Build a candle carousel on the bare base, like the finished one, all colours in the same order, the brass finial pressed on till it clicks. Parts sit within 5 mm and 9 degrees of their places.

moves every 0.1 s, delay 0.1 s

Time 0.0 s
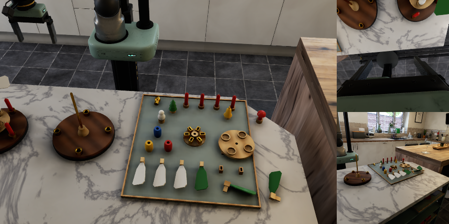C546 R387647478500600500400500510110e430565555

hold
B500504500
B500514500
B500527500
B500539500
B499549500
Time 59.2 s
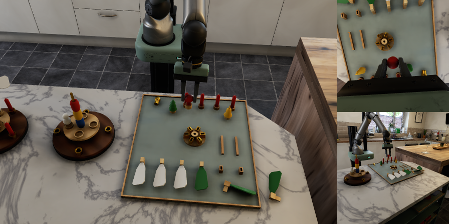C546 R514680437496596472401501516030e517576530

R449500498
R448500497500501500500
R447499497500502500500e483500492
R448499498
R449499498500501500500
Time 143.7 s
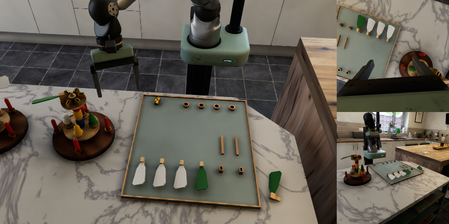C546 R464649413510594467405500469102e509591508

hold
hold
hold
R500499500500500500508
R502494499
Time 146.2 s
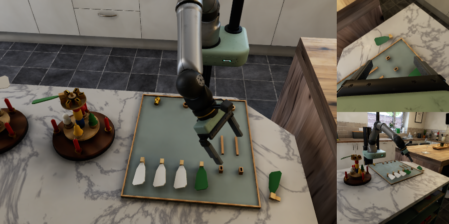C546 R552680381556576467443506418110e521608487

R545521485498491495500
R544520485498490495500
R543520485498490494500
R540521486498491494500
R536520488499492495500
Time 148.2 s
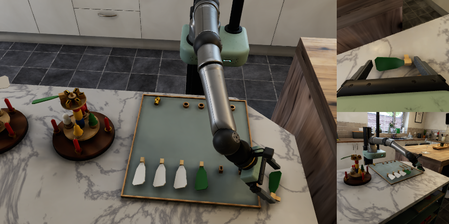C546 R585708371572566480466509406110e535647470

hold
R500500500
hold
R500500500500500500460
R500500500500500500460
R500500500500500500460
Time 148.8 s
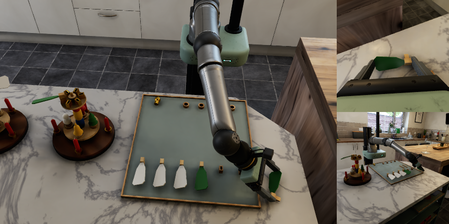C546 R585708371572566480466509406096e535647470

R500500500500500500490
R500498500500500500490
R500492500500500500490
R499485500
R492481503500500502500
R484481507501500503500
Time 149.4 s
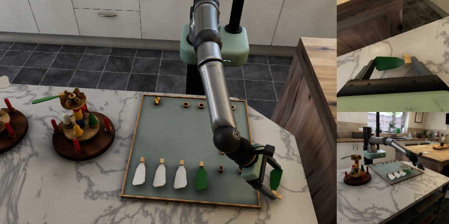C546 R584702371571567480466508406096e534642471

R471480513502499506500
R461480517503498510500
R455479519503498511500e490465512
R454481520504498511500
R453482520504498512500
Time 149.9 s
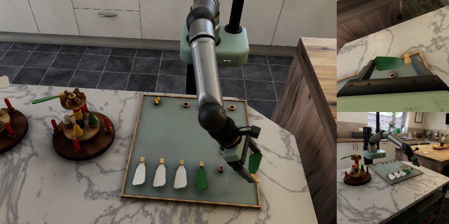C546 R562691380560579485467508406096e528624477

R452482520503498512500
R452482521503498511500
R452482521504498511500
R452483520504498512500
R452483520503498512500
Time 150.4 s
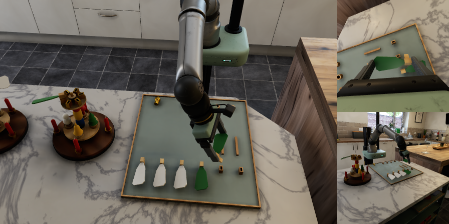C546 R536681392541591492468506405096e523611485

R452483520503498512500
R452483520503498511500
R452483520503498511500
R451482520503498512500
R452482519503498512500
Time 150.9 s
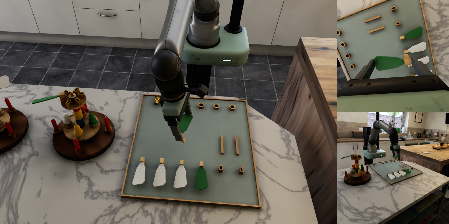C546 R508671403520598498471504404096e519603491

R452482520503498511500
R451482520502498511500
R451482520502498512500
R452482520503498512500
R452483520503499512500
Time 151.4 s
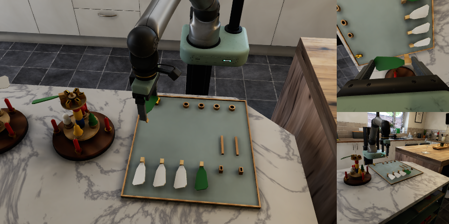C546 R481661415498600504474503404096e515598497

R451483520502499512500
R451483521502498511500
R450484521502498511500
R451485521502498512500
R451487522502498512500
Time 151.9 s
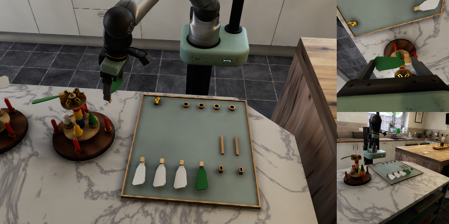C546 R454652427476597507476502403096e511595502

R452490523502498512500
R455496522502499512500
R463501520501499511500
R474507516501499507500
R485511512501499503500
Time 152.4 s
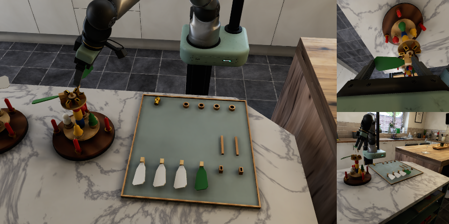C546 R432651438458590509479500402096e509592506

R493508506
hold
hold
hold
R500504500
R500508499
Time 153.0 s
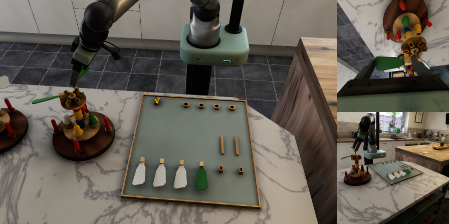C546 R430653440457590509479500402096e509592507

R500509499
R500508500
R500508500
R500509500
R500508500
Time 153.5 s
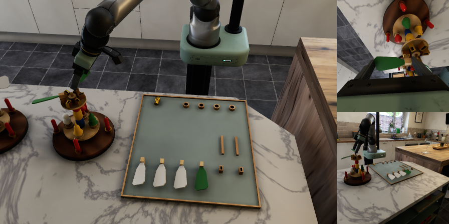C546 R430658439457590509479500402096e508593506

R500506500
hold
R500501500
hold
hold
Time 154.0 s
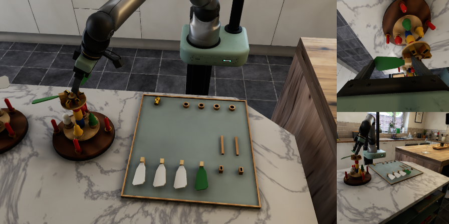C546 R430660440457590509479500402096e508593506

hold
R500500500500499500510
R500500500500499500506
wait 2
R500499500
R500492500
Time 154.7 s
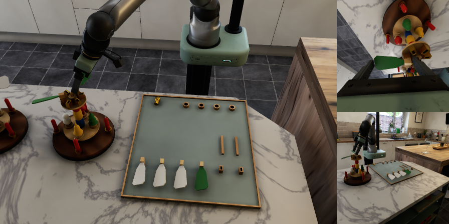C546 R430660440457590509480500402102e508593506

R500483500
R500472500
R500466500
R500469500
R500477500
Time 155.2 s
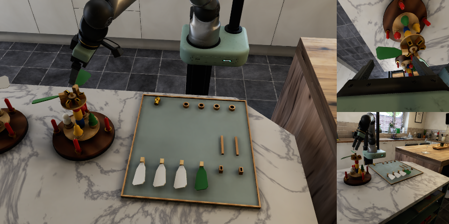C546 R430647439457590509480500402102e508591507

R499488500
R499496500
hold
hold
B500497500
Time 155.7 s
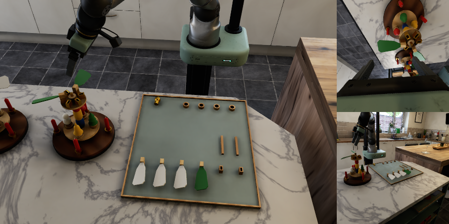C546 R430642439457590509480500402102e508592507

B500490500
B500479500
B500468500
B500459500
B501451500
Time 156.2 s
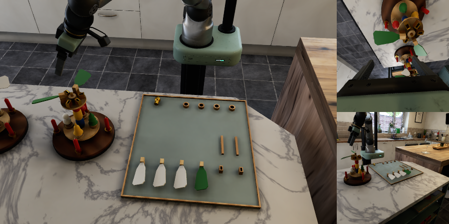C546 R417642441457590509480500402102e495592509

B501444499
B500439499
B500437500
B500436500
B500436500
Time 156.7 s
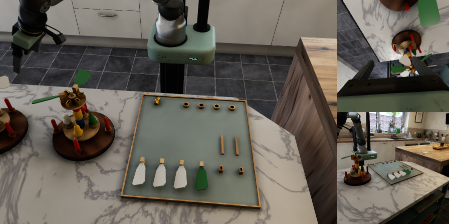C546 R383642444457590509480500402102e461592512

B500438500
B500442499
B501448499
B501455500
B500464500
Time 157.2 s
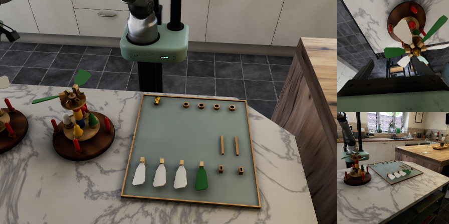C546 R351643447457590509480500402102e430592514

B500474500
B500485500
B500495500
hold
hold
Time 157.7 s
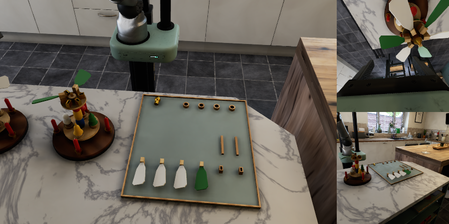C546 R344642447457590509480500402102e423592515

hold
hold
R500499500500500500460
R502494500500500500460
R505489501500499500460
R515493504500495501474
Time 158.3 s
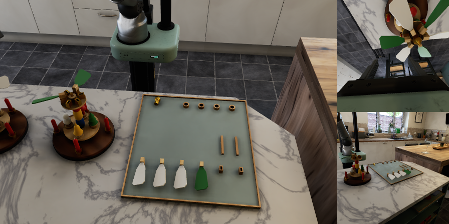C546 R345641448457590509480500402053e423591516

R525501507500491502500
R537507510500488502500
R543513511501486502500
R546516512500485503500
R546517513500486503500
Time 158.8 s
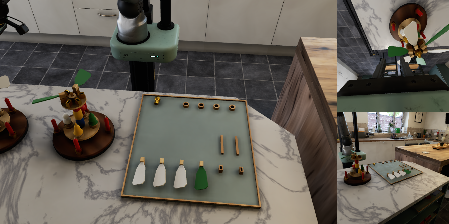C546 R362644452452588500501500400037e438576531

R546517513500486502500
R546518511500486502500
R546519511500486502500
R546519511500486502500
R546519510499486502500
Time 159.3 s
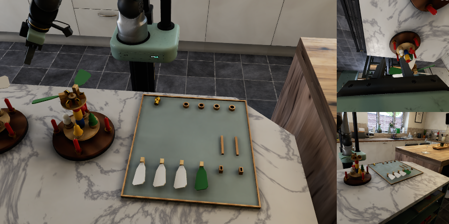C546 R388654459450585485528500404037e450568546

R547519509499486502500
R547519508499486502500
R547519507499486502500
R547519506499486502500
R547519505499486501500
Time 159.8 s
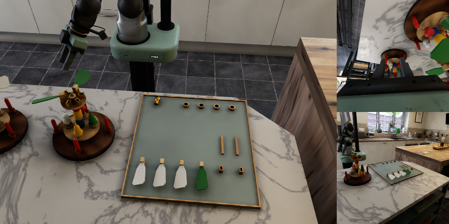C546 R414664463452582470553500415037e456565555

R548520504499486501500
R548520504499486502500
R548519502498485502500
R548520501498485501500
R549520500498486501500
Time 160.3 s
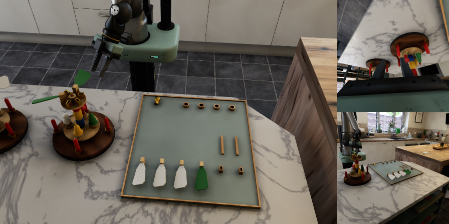C546 R441675465459579455575500433037e460565555

R549520500498486501500
R548520500498486501500
R548521500498486501500
R549521499498485501500
R548522500498485501500
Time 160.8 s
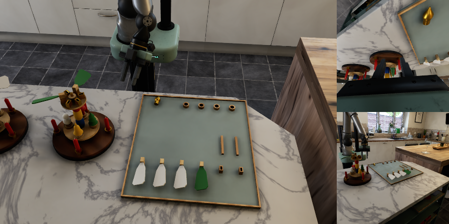C546 R469686465472577442590500456037e465568545

R544521500497486500500
R540520501497487500500
R530518502498492500500
R519514502499496500500
R509508501
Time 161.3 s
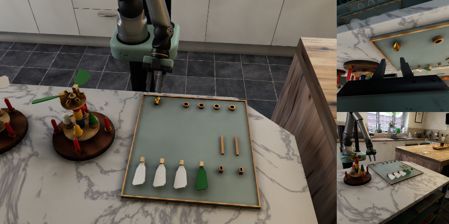C546 R489698466484574434597500476037e472573532

R502502500
hold
hold
R499505500
R499511500
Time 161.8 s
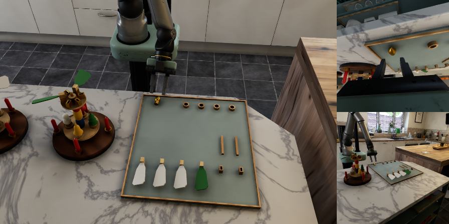C546 R491699466485574434597500477037e472574530

R500515499
R500517500
R500514500
R500510500
hold
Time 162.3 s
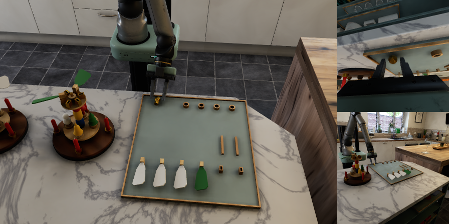C546 R491707465485574434597500477037e474579522

R500501500501501500500
hold
R500500501500500500500
hold
R500500500
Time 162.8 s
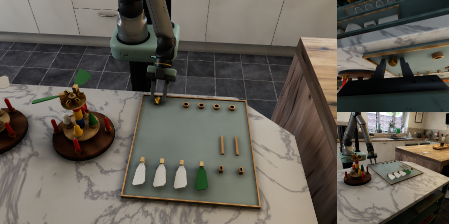C546 R491707466484574435597500477037e474579522

hold
hold
R500500500500500500463
hold
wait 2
R499496500
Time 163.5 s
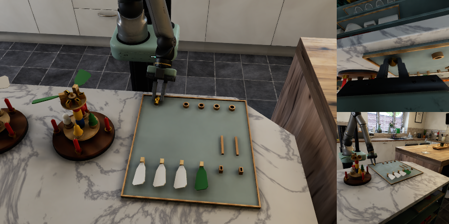C546 R491707466484574435597500477022e474579522

R499490500500501500500
R496486499502505500500
R494487498504511499500
R492489498506515498500
R491490498507516497500
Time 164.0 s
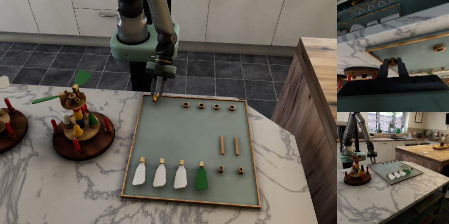C546 R489702465478577440594500465022e473575529

R490489498506517497500
R489488497506517496500
R488488497506517496500
R487488497506518496500
R488489497506518495500
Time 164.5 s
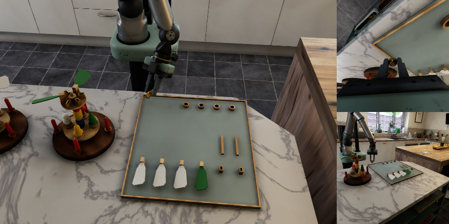C546 R482695464467585459578500437022e469573532

R488489496505517495500
R488488496505517495500
R489488496505518494500
R489489496504518494500
R488489496503517494500
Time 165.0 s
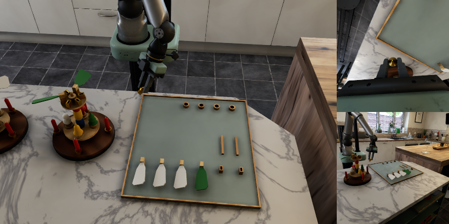C546 R476689461466592479552500415022e464573531

R489489496503517494500
R489488496503517494500
R489488495502517494500
R489488495501518493500
R489489495501518493500
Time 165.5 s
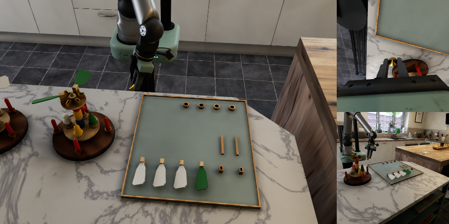C546 R470682459473596494521500402022e459573531

R490489494501517493500
R490489494501517493500
R490488494500517493500
R490488494499517493500
R490489494499517493500
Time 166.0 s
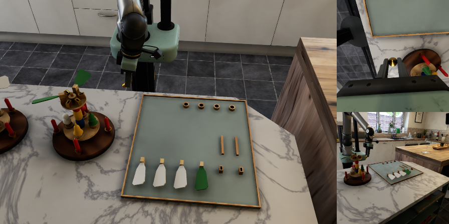C546 R464676456486599502487500401022e455573532

R490489493498517493500
R490489492498517493500
R489488492497517493500
R489489492497517493500
R489488492497517494500
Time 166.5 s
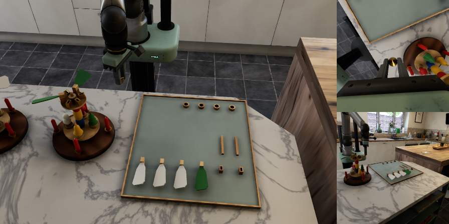C546 R458669452501600500456500410022e452572534

R490489491496517494500
R490489491495518494500
R489489491495518495500
R488489491495517495500
R488489490495517495500
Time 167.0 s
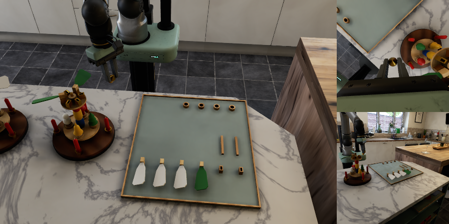C546 R452663447510599490428500430022e450571537

R488489490494517496500
R488489489494517496500
R488489490494517496500
R487490489493517497500
R487490489493517497500
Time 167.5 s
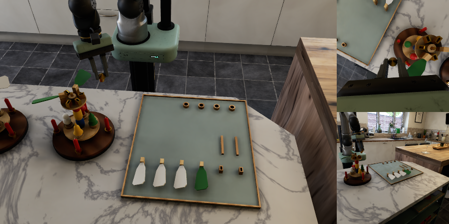C546 R446657441512596475409500458022e450569540

R487490488493517498500
R487491488493517499500
R487491488493517499500
R486492487493517499500
R486493487493517499500
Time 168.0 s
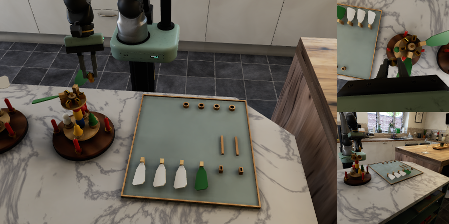C546 R438652434504591459400500490022e451569542

R486493487493517500500
R485494487493518501500
R487496488492518501500
R488498489492517502500
R488499491493517502500
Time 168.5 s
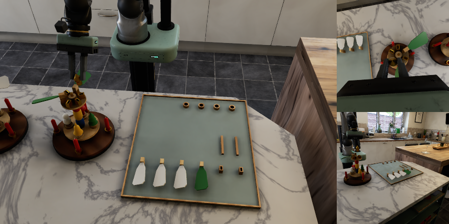C546 R430649427488584448403500524022e454569541

R489501492494517502500
R491503493495513502500
R494506493497508502500
R495506495
hold
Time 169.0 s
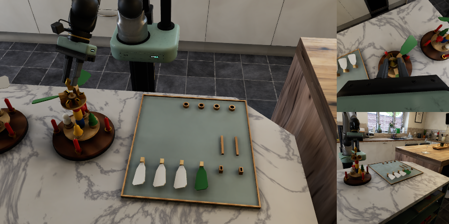C546 R425651423472579445411500546022e458570537

hold
hold
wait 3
R501500500
hold
hold
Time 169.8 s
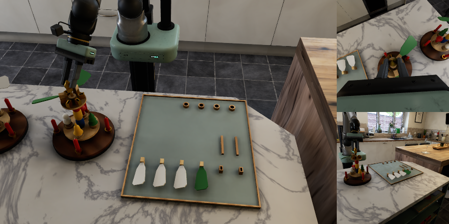C546 R425651423472579445411500546022e458570537

hold
R500502500499501500500
R500504500
R501504500
R500504500
R500505500
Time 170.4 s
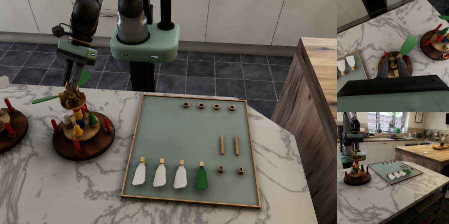C546 R425653423472579445411500546022e458570536

R500507500
R500507500
R500506500
R500506499
R500506499
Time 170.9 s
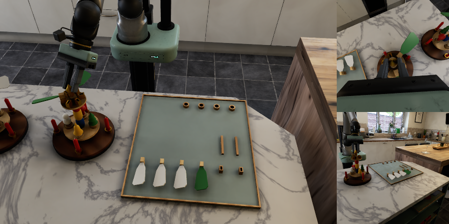C546 R425656423472578445411500546022e458571535

R500507499
R499510498
R499512498
R499514497
R499514498
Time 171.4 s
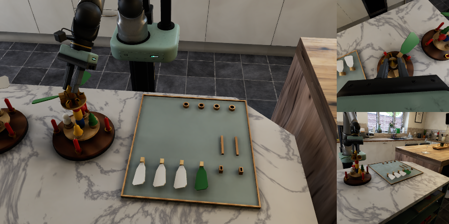C546 R425656422471577444411501546023e459571534

R499513498
hold
R499512498502500499500
R500509499
R500506500
R500503500
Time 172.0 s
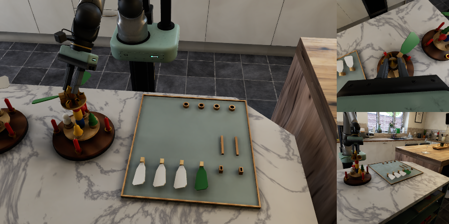C546 R425657422471577444411501546022e459571535

R500501501
R500500501
hold
hold
hold
R500500500500500500500
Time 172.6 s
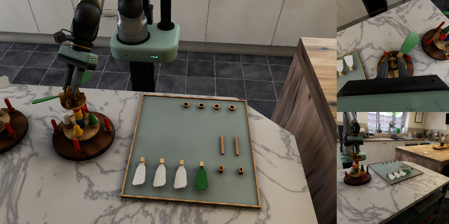C546 R425657422472578445411501546022e458571535

hold
R500499500
hold
hold
R500499500500500500520
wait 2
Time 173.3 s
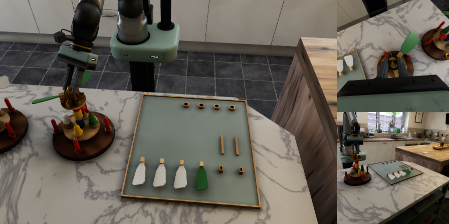C546 R425656422472578444411501546041e458571535

hold
R500496500
R500487500
R501479500
R504474499
